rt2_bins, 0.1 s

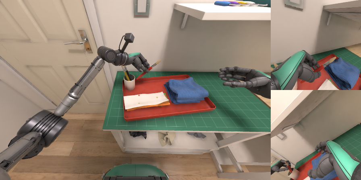R 458 -364 225, 41 88 -26, 91 -42 0, 73, tips 15 3 124, 21 91 125, 4 91 125, -13 91 121, -27 93 108. L 581 -64 182, -11 -73 -68, -98 20 -5, 10, tips 14 -30 125, 21 -54 126, 4 -54 126, -13 -55 121, -27 -50 109. Base. Head 0 36. Camera 170 0 456, 68 0 -73, 0 -100 0

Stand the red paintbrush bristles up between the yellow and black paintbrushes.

0 128 128 128 128 128 128 61 128 128 128 128 128 128 128 128 128 128 128 128 128 128 128 128 132 131 120 129 137 255 128 128 128 128 128 128 128 128 128 128 128 128 128 128 128 128 128 128 128 128
